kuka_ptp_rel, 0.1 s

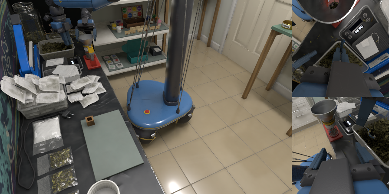R joints -9 11 58 61 -73 -105, 457 33 71, -3 85 -53, 100 3 1, 94. L joints -12 23 64 -2 -92 157, 540 124 94, -8 5 -100, 58 81 0, 6. Torso joints 776. Base. Camera 164 1178 595, -5 -75 -66, -100 6 1

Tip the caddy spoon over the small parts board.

R: PTP_REL {A1 -0.01, A2 0.03, A3 -0.05, A4 0.00, A5 0.01, A6 0.00}
L: PTP_REL {A1 -0.14, A2 0.64, A3 -2.55, A4 0.54, A5 3.46, A6 0.29}
L: GRIP(0.0)
